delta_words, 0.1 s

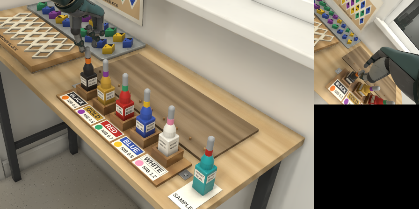R -141 455 875, -2 100 1, 65 0 76, 11, tips 15 28 124, 15 66 126, 6 44 69. Camera 606, 3 58 81, 100 -6 0

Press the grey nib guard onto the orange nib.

R right 7 up 11 away 8 tipnear 1 ccw 1 close 1t500500500i500500500m500500502
